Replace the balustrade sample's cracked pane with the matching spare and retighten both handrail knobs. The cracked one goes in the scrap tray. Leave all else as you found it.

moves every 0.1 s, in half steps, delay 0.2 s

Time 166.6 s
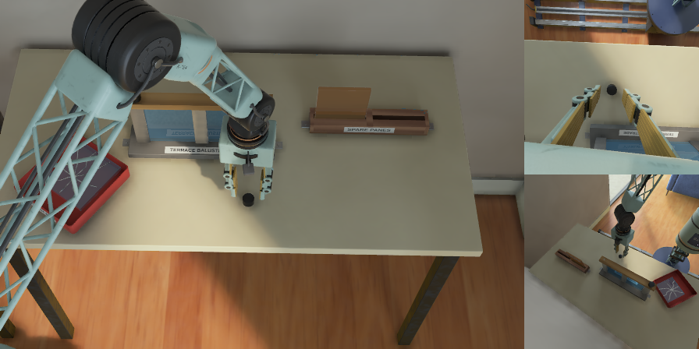C559 R494885476500600500401500512056e452701431

R500532500
R500530500
R500528500
R500514500
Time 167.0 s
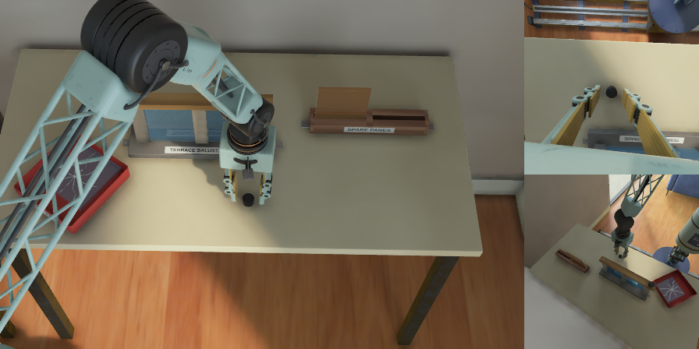C559 R494892477500600500401500512056e454705433

R500504500
R500500500
R500500500500500500465
R500500500
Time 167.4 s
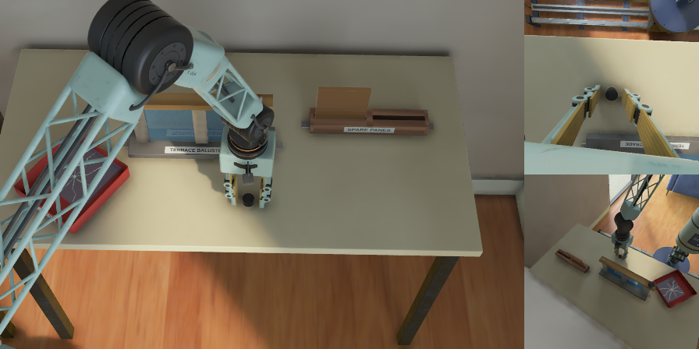C559 R494896477500600500401500512056e455708435

hold
hold
hold
hold
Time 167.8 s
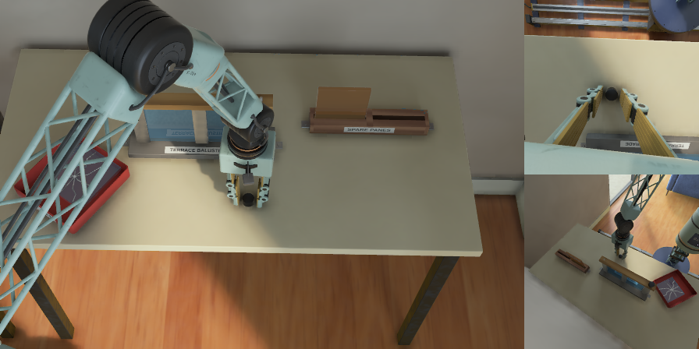C559 R494896477500600500401500512038e455708435

hold
hold
R500500500500500500490
hold
